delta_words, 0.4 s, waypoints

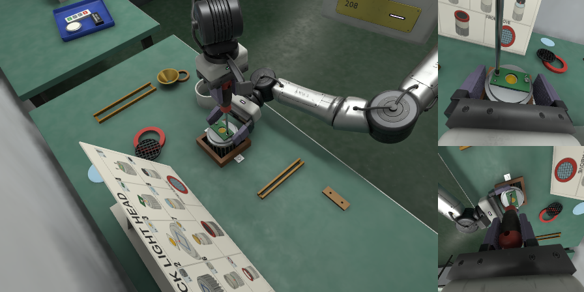R -22 478 481, 0 100 0, -82 0 -57, 32. L -32 648 504, -69 26 -68, -70 0 71, 87. Base. Camera 1537, -6 82 57, 100 7 0

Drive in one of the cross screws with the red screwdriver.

R up 6 ccw 36 close 32 L close 10 B500500500
